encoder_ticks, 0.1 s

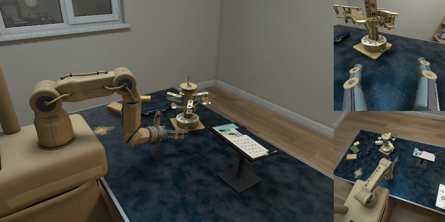R joints 14 77 108 127 91 -127, 504 -9 827, 93 21 -31, 26 -96 13, 106, tips 0 -64 122, 10 63 123, -10 63 123. Torso joints 447. Camera -6 -786 1399, 47 76 -46, 85 -53 -1
2208,2920,3279,3488,3083,603,106,0,-64,122,10,63,123,-10,63,123,447

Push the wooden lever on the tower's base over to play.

2209,2919,3286,3484,3089,599,106,0,-63,122,10,63,123,-10,63,123,447
